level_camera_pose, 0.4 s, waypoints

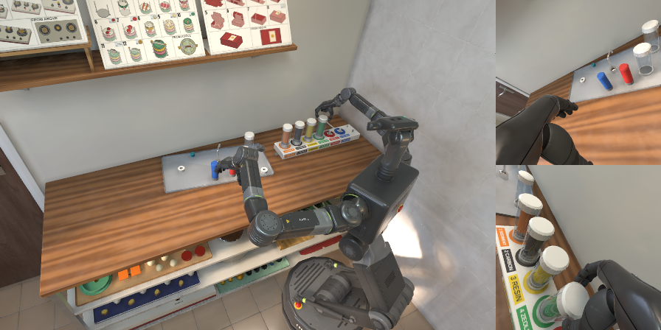R 523 1050 1610, 1 100 -1, -86 1 51, 62, tips 15 8 124, 23 85 125, 6 86 126, -10 40 66, -21 39 60. L -32 955 964, 0 100 0, 70 0 -71, 96, tips 15 12 123, 21 -106 124, 4 -106 125, -13 -107 122, -28 -104 102. Base. Camera 2064, 3 68 74, 100 -4 0
R631762652501600499414501551062t500500500i500500500m500500500r500500500l500500500 L492739491500600500570500429096t500500500i500500500m500500500r500500500l500500500 B500500500

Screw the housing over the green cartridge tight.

R630763652500600499400500508062
